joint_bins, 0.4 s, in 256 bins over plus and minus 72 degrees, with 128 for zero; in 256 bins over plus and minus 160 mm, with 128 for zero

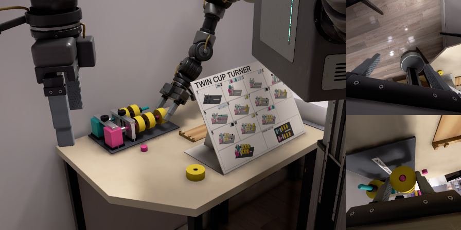R joints 40 83 -106 105 16 0 63, 375 -470 62, 60 37 -71, -52 85 0, 57. L joints 130 32 -129 89 -76 34 140, 560 332 439, 0 0 -100, 0 -100 0, 110. Torso joints 854. Camera 466 846 668, -9 -90 -42, -99 12 -4

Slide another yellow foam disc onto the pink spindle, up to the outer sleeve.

129 127 129 128 127 127 128 121 128 128 128 128 128 128 128 255 128
